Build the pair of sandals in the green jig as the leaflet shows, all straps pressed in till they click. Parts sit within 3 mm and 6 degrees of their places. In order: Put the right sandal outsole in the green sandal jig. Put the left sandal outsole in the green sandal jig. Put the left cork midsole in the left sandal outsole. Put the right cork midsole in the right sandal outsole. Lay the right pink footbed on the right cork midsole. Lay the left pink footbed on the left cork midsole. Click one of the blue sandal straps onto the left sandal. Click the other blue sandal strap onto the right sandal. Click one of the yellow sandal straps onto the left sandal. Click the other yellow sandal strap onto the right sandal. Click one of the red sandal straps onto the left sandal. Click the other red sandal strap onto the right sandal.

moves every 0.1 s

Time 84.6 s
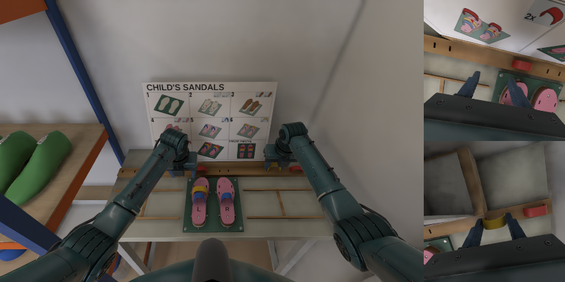C543 R558647371500598521600500501049e570596286 L473646361499598521600501501062e441601282 E500543

R488482493
R475489485
R464496479
R457499476
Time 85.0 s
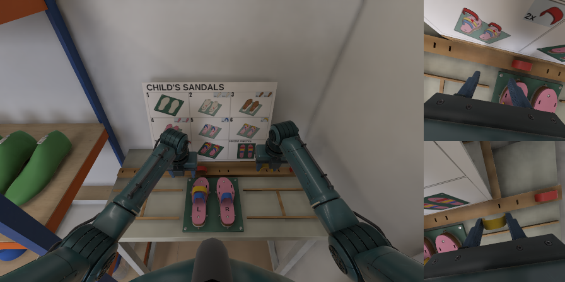C543 R546643364500598521600500501049e568600282 L473646361499598521600501501062e441601282 E500543

R457500475
R456500475
R456500475
R456500475e483507490
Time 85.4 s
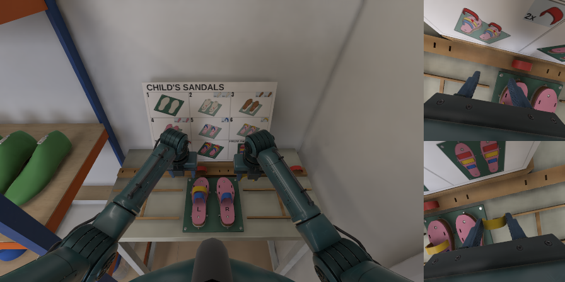C543 R527643354500598521600500501049e560605277 L473646361499598521600501501062e441601282 E500543

R457501475
R462501478
R470500483
R481501489
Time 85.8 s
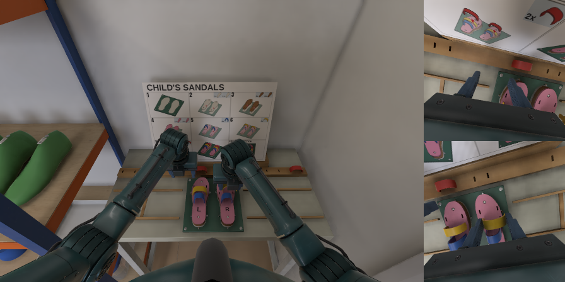C543 R513643345499598521600500501049e553607273 L473646361499598521600501501062e441601282 E500543

R490501495
R497501498
hold
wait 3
R500502500
